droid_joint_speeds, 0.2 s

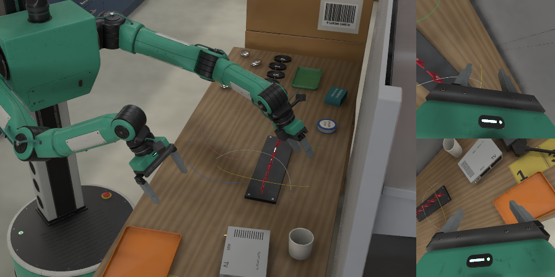R joints 75 -3 -32 52 -140 92 17, 827 6 1048, 34 31 -89, 29 -93 -22, 110. L joints 77 33 -59 48 -138 80 94, 859 481 967, 39 34 -86, 92 -17 35, 63. Torso joints 599. Camera 1825 -596 2005, -66 48 -57, 59 80 0

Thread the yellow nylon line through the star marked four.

[0.00, 0.00, 0.00, 0.00, 0.00, 0.00, 0.00, 0.00, 0.18, 0.06, -0.09, 0.20, 0.14, 0.35, -0.62, 0.40, 0.000]
